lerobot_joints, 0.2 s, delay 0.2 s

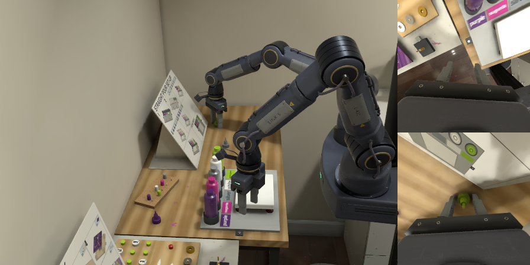R joints 17 71 -15 38 -4 64 -63, 633 -416 15, 0 1 -100, 69 -72 0, 42. L joints 19 20 5 117 -32 43 -13, 382 309 143, 0 0 -100, -39 -92 0, 52. Torso joints 577. Base. Camera 226 1345 951, 24 -85 -48, -97 -24 -6
{"right_j1.pos": 16.9, "right_j2.pos": 71.3, "right_j3.pos": -15.1, "right_j4.pos": 38.3, "right_j5.pos": -4.4, "right_j6.pos": 63.8, "right_j7.pos": -62.9, "right_grip.pos": 38, "left_j1.pos": 18.7, "left_j2.pos": 19.7, "left_j3.pos": 5.3, "left_j4.pos": 116.7, "left_j5.pos": -32.2, "left_j6.pos": 43.1, "left_j7.pos": -13.0, "left_grip.pos": 48, "t1.pos": 576.8, "forward.pos": 0.0, "left.pos": 0.0, "turn_left.pos": 0.0}

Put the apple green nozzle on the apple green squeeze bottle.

{"right_j1.pos": 16.8, "right_j2.pos": 71.2, "right_j3.pos": -15.2, "right_j4.pos": 38.7, "right_j5.pos": -4.6, "right_j6.pos": 63.2, "right_j7.pos": -62.8, "right_grip.pos": 0, "left_j1.pos": 18.7, "left_j2.pos": 19.7, "left_j3.pos": 5.3, "left_j4.pos": 116.7, "left_j5.pos": -32.2, "left_j6.pos": 43.1, "left_j7.pos": -13.0, "left_grip.pos": 48, "t1.pos": 576.8, "forward.pos": 0.1, "left.pos": 0.0, "turn_left.pos": 0.0}
